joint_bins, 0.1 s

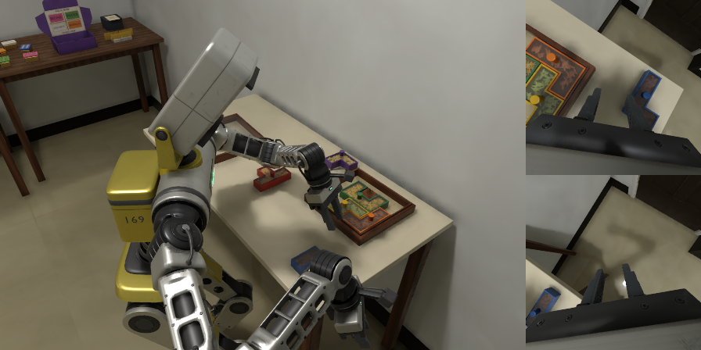R joints 61 75 -53 124 -112 88 56, 430 -330 148, 40 -8 -91, -20 -98 0, 33. L joints 51 23 -49 117 -131 100 30, 441 39 113, 36 -28 -89, -60 -80 1, 44. Torso joints 341. Base. Camera 208 -778 917, 3 79 -61, 100 -4 -1

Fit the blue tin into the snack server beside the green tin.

128 128 128 128 128 128 128 76 138 118 110 128 124 134 163 101 128 128 128 128
